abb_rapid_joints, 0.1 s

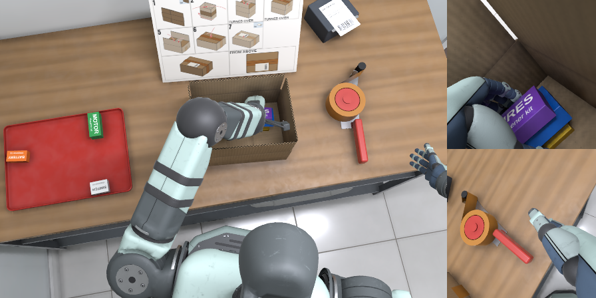R joints 150 99 41 116 64 -10 21, 438 -333 221, 31 88 -36, 43 -46 -77, 24, tips 46 87 62, 22 120 82, 4 127 88, -15 121 82. L joints 118 -12 23 96 20 7 28, 526 23 66, -13 -19 -97, -97 -17 16, 58, tips 12 -4 104, 18 -74 106, 3 -76 105, -10 -77 102. Torso joints 783. Base. Camera 110 62 1222, 25 4 -97, 18 -98 1
T_ROB_R: MoveAbsJ [150.4,99.2,41.1,116.2,64.0,-10.5,21.4], vmax, fine, tool0;
T_ROB_R: g_MoveTo 23.8;
T_ROB_R: Set_thumb [46.5,87.2,62.2];
T_ROB_R: Set_index [22.3,120.5,81.6];
T_ROB_R: Set_middle [3.7,126.9,88.4];
T_ROB_R: Set_ring [-14.7,121.5,81.7];
T_ROB_L: MoveAbsJ [118.0,-11.5,23.0,95.9,20.5,7.3,28.1], vmax, fine, tool0;
T_ROB_L: g_MoveTo 58.1;
T_ROB_L: Set_thumb [12.1,-4.1,104.4];
T_ROB_L: Set_index [18.3,-73.7,105.7];
T_ROB_L: Set_middle [3.4,-75.9,104.9];
T_ROB_L: Set_ring [-10.4,-76.7,102.2];
Set_torso [782.8];
Set_base [0.0,0.0,0.0];

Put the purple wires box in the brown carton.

T_ROB_R: MoveAbsJ [150.4,99.3,41.2,116.3,64.1,-10.5,21.4], vmax, fine, tool0;
T_ROB_R: g_MoveTo 24.3;
T_ROB_R: Set_thumb [46.8,87.6,62.4];
T_ROB_R: Set_index [22.6,119.8,82.3];
T_ROB_R: Set_middle [3.7,129.0,85.3];
T_ROB_R: Set_ring [-14.6,121.5,81.7];
T_ROB_L: MoveAbsJ [118.2,-11.4,23.1,96.1,20.4,7.1,28.1], vmax, fine, tool0;
T_ROB_L: g_MoveTo 59.3;
T_ROB_L: Set_thumb [12.1,-4.6,104.4];
T_ROB_L: Set_index [17.3,-73.5,105.7];
T_ROB_L: Set_middle [3.4,-78.8,104.7];
T_ROB_L: Set_ring [-10.4,-74.7,102.3];
Set_base [-0.1,-0.1,0.0];
